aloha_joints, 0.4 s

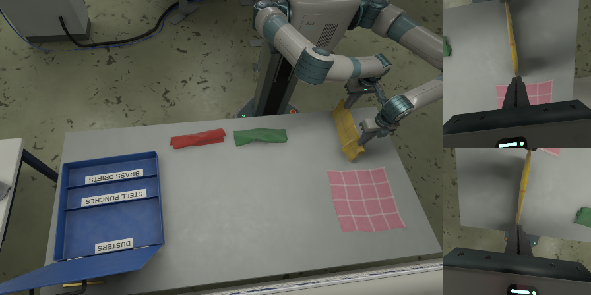R joints 109 -4 -103 110 103 -70 109, 402 135 1030, 0 0 -100, 1 -100 0, 2. L joints 97 32 -96 103 95 -87 -108, 594 134 1030, 0 0 -100, -1 100 0, 2. Torso joints 752. Base. Camera 1073 -565 2045, -45 8 -89, 11 99 4
[1.686, 0.559, -1.671, 1.804, 1.654, -1.515, -1.890, 0.02, 1.896, -0.069, -1.803, 1.926, 1.798, -1.229, 1.909, 0.02, 0.752, 0.000, 0.000, 0.000]

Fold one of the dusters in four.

[1.692, 0.558, -1.666, 1.800, 1.661, -1.522, -1.893, 0.00, 1.900, -0.068, -1.796, 1.926, 1.806, -1.234, 1.908, 0.00, 0.752, 0.000, 0.000, 0.000]
